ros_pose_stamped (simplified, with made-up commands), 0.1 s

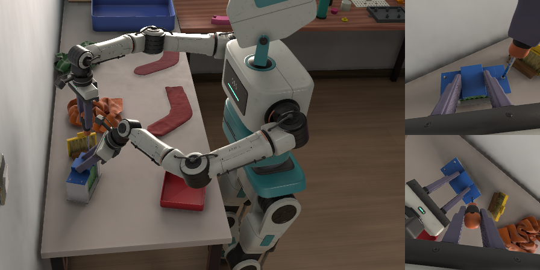R 616 -150 254, 0 0 -100, 34 -94 0, 31. L 645 -90 118, 60 -30 -74, -45 -89 0, 48. Base. Camera 732 1296 1403, -27 -72 -64, -95 30 7
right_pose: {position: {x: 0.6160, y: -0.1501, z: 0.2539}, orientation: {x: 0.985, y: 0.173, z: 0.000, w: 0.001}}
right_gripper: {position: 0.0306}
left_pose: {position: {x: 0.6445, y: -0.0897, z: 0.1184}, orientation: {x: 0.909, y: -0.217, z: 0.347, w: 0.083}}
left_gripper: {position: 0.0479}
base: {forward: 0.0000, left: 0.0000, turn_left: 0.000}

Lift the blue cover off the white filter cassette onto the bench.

right_pose: {position: {x: 0.6160, y: -0.1502, z: 0.2508}, orientation: {x: 0.920, y: 0.392, z: 0.000, w: 0.001}}
right_gripper: {position: 0.0000}
left_pose: {position: {x: 0.6444, y: -0.0899, z: 0.1187}, orientation: {x: 0.909, y: -0.216, z: 0.347, w: 0.083}}
left_gripper: {position: 0.0412}
base: {forward: -0.0002, left: 0.0000, turn_left: 0.000}
